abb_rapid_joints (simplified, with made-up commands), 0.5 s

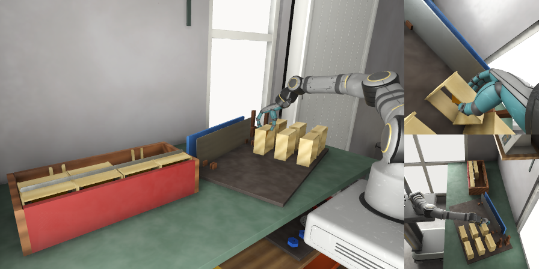R joints 62 70 69 61 -44 48 -30, 611 -231 123, 1 0 -100, 97 26 1, 39, tips 13 14 104, 20 65 105, 6 66 105. Torso joints 585. Base. Camera -67 687 428, 73 -61 -30, -63 -77 2
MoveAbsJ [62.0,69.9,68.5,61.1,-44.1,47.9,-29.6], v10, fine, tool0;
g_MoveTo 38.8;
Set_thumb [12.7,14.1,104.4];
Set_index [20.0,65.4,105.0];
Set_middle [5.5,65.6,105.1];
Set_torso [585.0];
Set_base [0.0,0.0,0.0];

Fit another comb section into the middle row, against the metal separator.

MoveAbsJ [61.6,67.3,69.7,59.4,-42.8,51.1,-29.2], v30, fine, tool0;
g_MoveTo 23.8;
Set_thumb [13.4,20.3,103.2];
Set_index [20.0,60.9,105.0];
Set_middle [5.5,62.1,104.6];
Set_base [0.1,0.1,0.0];
